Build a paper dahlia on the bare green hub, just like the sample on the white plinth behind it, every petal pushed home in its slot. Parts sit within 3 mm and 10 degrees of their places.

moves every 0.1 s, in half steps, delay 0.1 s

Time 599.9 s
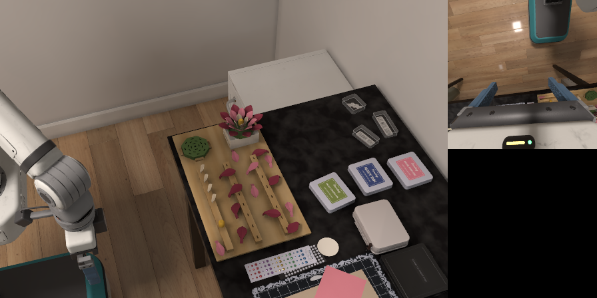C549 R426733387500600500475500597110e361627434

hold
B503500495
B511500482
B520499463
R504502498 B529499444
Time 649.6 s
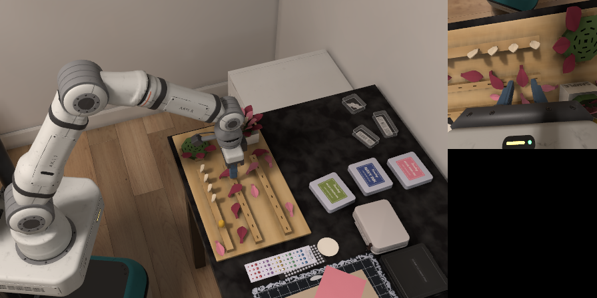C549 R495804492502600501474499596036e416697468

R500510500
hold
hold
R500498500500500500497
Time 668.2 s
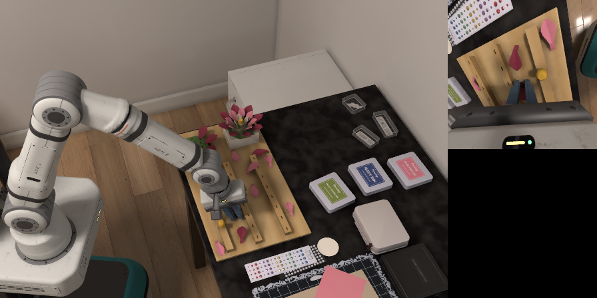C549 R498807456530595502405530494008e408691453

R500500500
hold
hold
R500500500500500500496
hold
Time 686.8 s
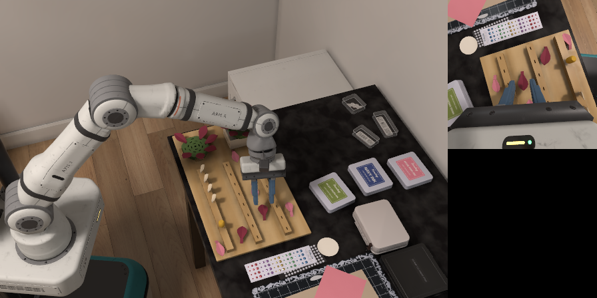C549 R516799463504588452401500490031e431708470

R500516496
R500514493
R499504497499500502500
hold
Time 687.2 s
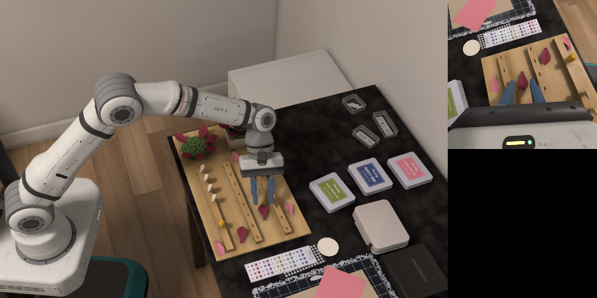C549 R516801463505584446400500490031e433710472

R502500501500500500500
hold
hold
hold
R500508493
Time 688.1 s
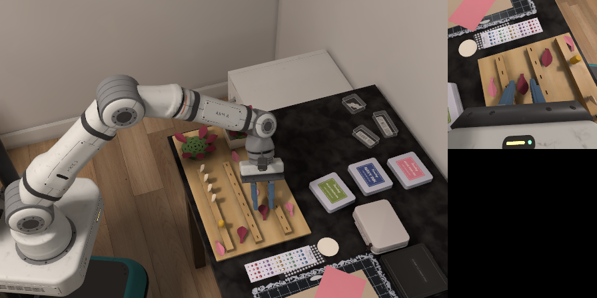C549 R516805461505584446400499490031e434710471

R501510494
R500504496500502500500
hold
hold
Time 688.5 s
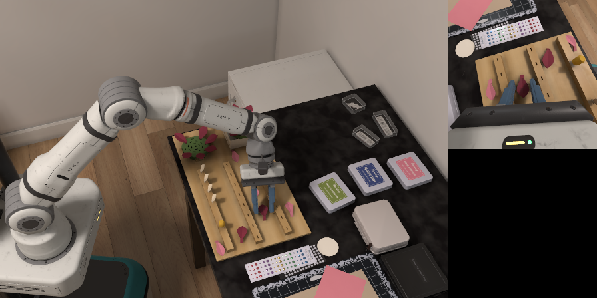C549 R516806460504584446400499491031e434711471

R500500500500500500497
hold
R500500500500500500497
R500498500500500500497
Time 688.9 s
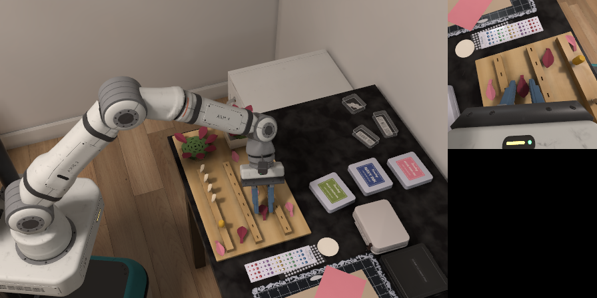C549 R516806460504584446400499491026e435711471

R500498500500500500497
hold
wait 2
R496484507502498501500
R490466512502492504500
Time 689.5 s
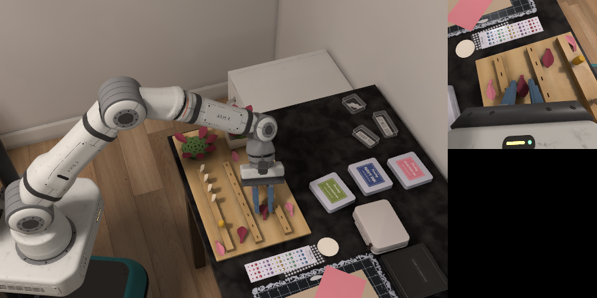C549 R516806460504584446400499491025e435711471

R474448526506480513500
R458440540508470524500
R444438555511458531500
R435448563515450536500
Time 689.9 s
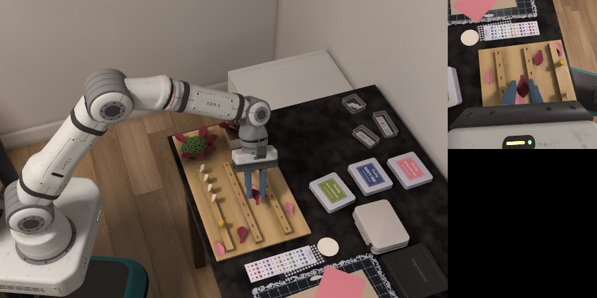C549 R508793468502588452406485469025e425703471

R430462567517446537500
R430476567518444535500
R428488566521442534500
R428494566522442533500
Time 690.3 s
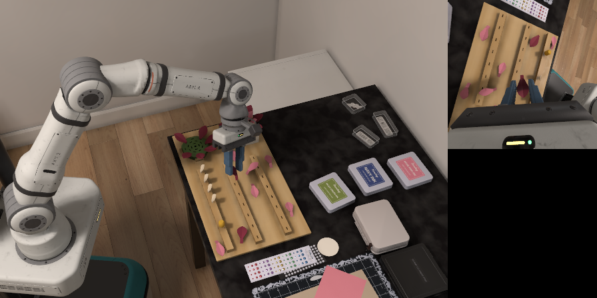C549 R493787483496593464434471431025e414696471

R430498567522442528500
R430502567523440527500
R428506566525440525500
R429512569526440523500
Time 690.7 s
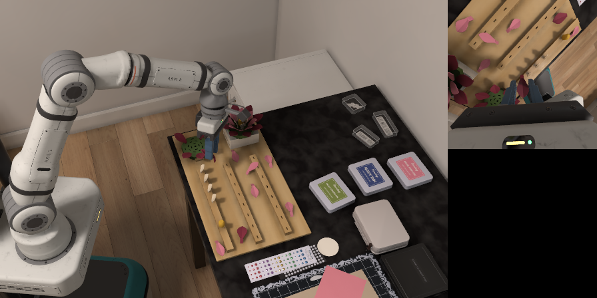C549 R479787495491597476471474408025e408693472

R430520567525440520500
R432528563524442518500
R439534556525450513500
R452538546521458511500
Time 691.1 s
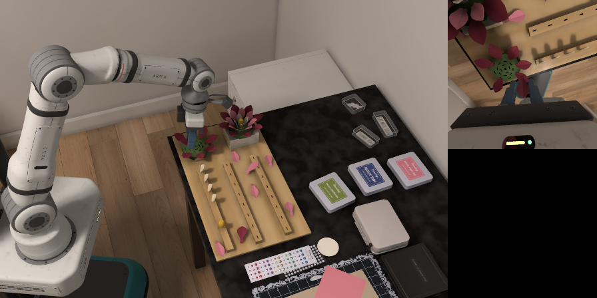C549 R465791510485598488516491402025e402691473

R471536527513474506500
R487532513505490503500
R495518504
hold
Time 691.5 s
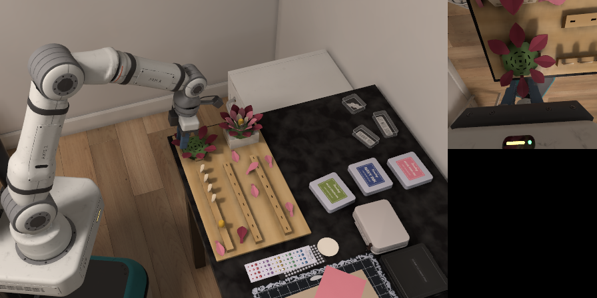C549 R459799515483598494532500405025e402692475

hold
hold
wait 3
R501502498498496499500
R503504499498494499500
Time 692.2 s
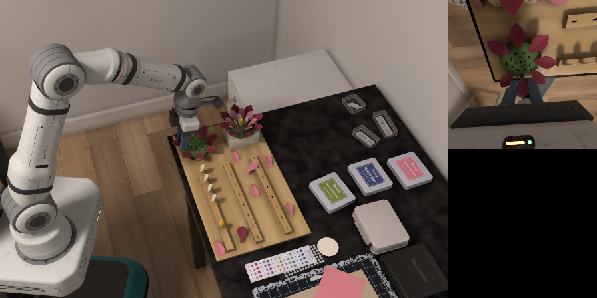C549 R459799515483598493532499405025e402692475

R502504501
R500504500
hold
R500504500
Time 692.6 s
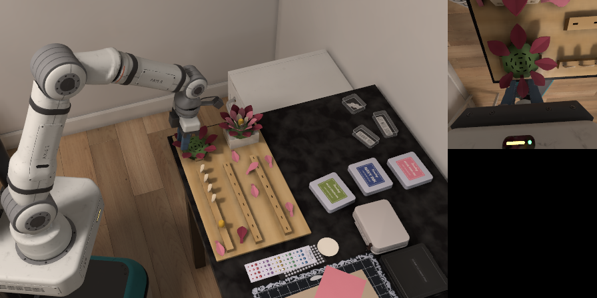C549 R459800515483598493534499406025e403692476

R500506500
R500506500
hold
hold
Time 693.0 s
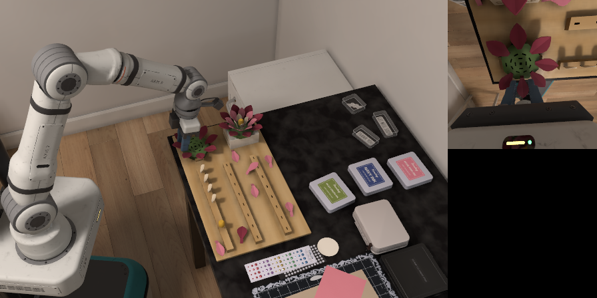C549 R459801515483598493534499406025e403692476

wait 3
R500502500
hold
R500502500
R500502500499500502500
hold
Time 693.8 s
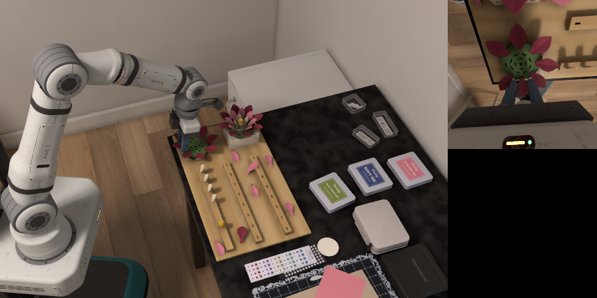C549 R459801515483598493534499406025e403692476

R502500501500500500504
R500500500
R500500500
hold
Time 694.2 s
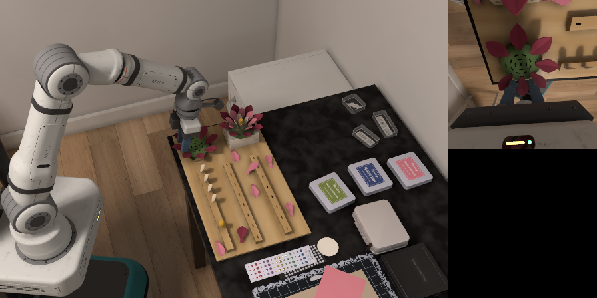C549 R459802515483598492534499406029e404693476

hold
hold
R504482498500502500500
R509468489498508499497
R522466464493528496500
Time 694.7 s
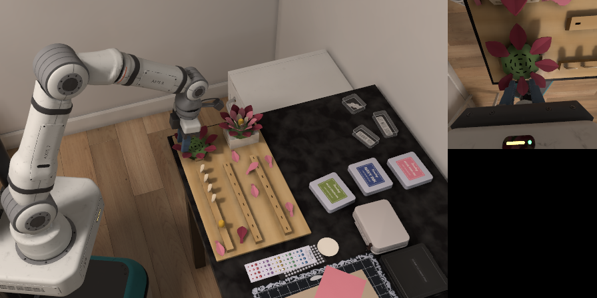C549 R460800515483598492533499406029e403692476

R535474437488546493500
R545482417488558490497
R549490410486564489497
R550496409484566488497
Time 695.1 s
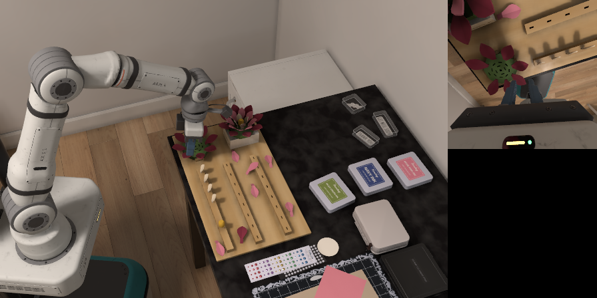C549 R468794500486599491497490401023e403691469

R550498409485566486497
R549500408488566485497
R549500408488568485497
R550502409488568485497
